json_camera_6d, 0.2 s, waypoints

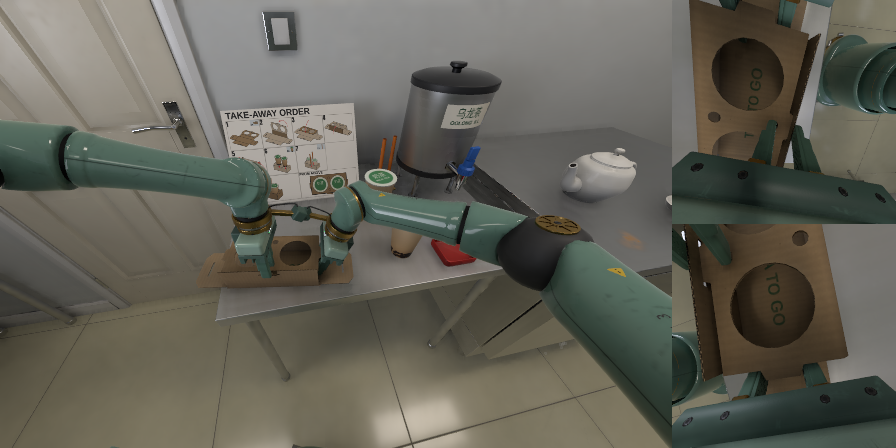R -45 101 578, -40 68 61, -8 -69 72, 37. L -153 97 501, 0 79 62, 2 62 -79, 23. Base. Camera 489, 0 -72 -69
{"right": {"position": [-0.045, 0.101, 0.578], "rotation": [-0.914, -0.242, -0.327, -0.075, -0.688, 0.722], "gripper": 0.037}, "left": {"position": [-0.153, 0.097, 0.501], "rotation": [1.000, -0.017, 0.014, 0.022, 0.616, -0.787], "gripper": 0.023}, "base": [0.000, 0.000, 0.000]}

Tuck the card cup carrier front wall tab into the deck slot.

{"right": {"position": [-0.044, 0.106, 0.582], "rotation": [-0.916, -0.239, -0.322, -0.078, -0.682, 0.728], "gripper": 0.037}, "left": {"position": [-0.153, 0.095, 0.505], "rotation": [1.000, -0.016, 0.015, 0.022, 0.584, -0.812], "gripper": 0.023}, "base": [0.000, 0.000, 0.000]}
